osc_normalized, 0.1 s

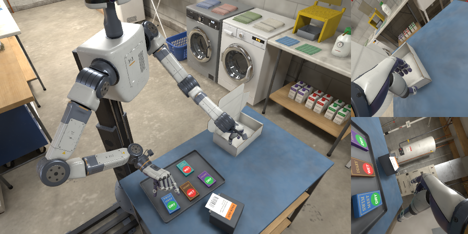R 384 -341 936, 42 -52 -74, 90 15 41, 72, tips 15 -12 123, 16 105 124, 6 44 75, -10 40 66, -21 39 60. L 594 69 921, -6 3 -100, -44 -90 0, 46, tips 15 -16 124, 21 -77 125, 4 -78 125, -12 -78 122, -28 -80 109. Base. Camera 651 -788 1860, -30 67 -68, 93 36 -5

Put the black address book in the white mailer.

[-0.069, 0.098, -0.074, -0.070, 0.104, 0.143, -0.49, 0.000, 0.000, 0.000, 0.000, 0.000, 0.000, 0.000, 0.000, 0.000, 0.000, 0.000, 0.000, 0.000, 0.000, 0.000, 0.000, 0.000, 0.000, 0.000, 0.000, 0.000, 0.04, 0.000, 0.000, 0.000, 0.000, 0.000, 0.000, 0.000, 0.000, 0.000, 0.000, 0.000, 0.000, 0.000, 0.000, 0.000, 0.000, 0.000, 0.000]
